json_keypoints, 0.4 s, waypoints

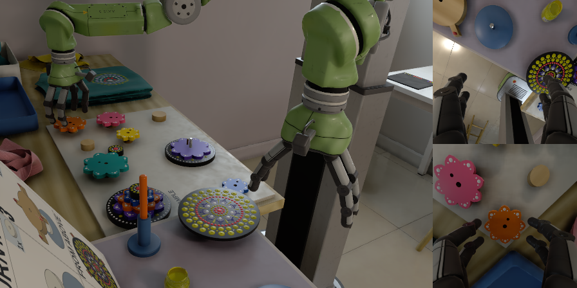R 574 -303 843, -1 1 -100, 72 70 0, 80, tips 18 -48 147, 18 48 147, -18 48 147, -18 -48 147. L 369 413 985, 0 0 -100, 51 -86 0, 126, tips 18 74 147, 18 -74 147, -18 -74 147, -18 74 147. Base. Camera 764 781 1338, -47 -75 -47, -87 49 8
{"right": {"points": [575.0, -303.7, 963.4, 538.8, -337.4, 843.3, 610.0, -267.8, 843.5], "thumb": [18.1, -47.8, 146.9], "index": [18.4, 47.7, 146.9], "middle": [-18.4, 47.8, 146.8], "ring": [-18.4, -47.6, 146.8]}, "left": {"points": [369.3, 412.7, 1104.9, 406.5, 349.8, 984.8, 332.5, 475.9, 984.9], "thumb": [18.4, 74.0, 146.6], "index": [18.4, -74.1, 146.5], "middle": [-18.4, -74.1, 146.5], "ring": [-18.4, 74.1, 146.5]}, "base": [0.0, 0.0, 0.000]}

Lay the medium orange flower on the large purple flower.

{"right": {"points": [574.4, -302.4, 959.4, 538.6, -336.9, 839.3, 610.6, -267.8, 839.4], "thumb": [18.1, -47.4, 146.9], "index": [18.4, 48.5, 146.9], "middle": [-18.4, 48.1, 146.8]}, "left": {"points": [369.1, 413.1, 1104.7, 406.3, 350.2, 984.8, 332.4, 476.2, 984.7]}}
